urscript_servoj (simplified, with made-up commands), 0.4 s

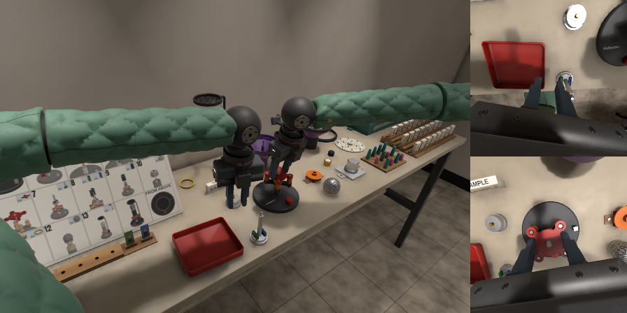R joints 109 40 -103 116 -86 77 -124, 709 -86 102, 16 6 -98, 32 -95 0, 46. L joints 113 41 -103 125 105 -82 80, 594 89 122, 0 0 -100, -2 -100 0, 24. Torso joints 463. Camera 104 273 587, 80 -28 -54, -31 -95 4
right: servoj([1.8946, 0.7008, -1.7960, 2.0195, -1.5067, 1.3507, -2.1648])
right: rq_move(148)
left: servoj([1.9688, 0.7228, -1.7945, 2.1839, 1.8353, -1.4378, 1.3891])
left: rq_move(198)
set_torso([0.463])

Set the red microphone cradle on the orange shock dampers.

right: servoj([1.8929, 0.6997, -1.7970, 2.0188, -1.5080, 1.3500, -2.1647])
right: rq_move(123)
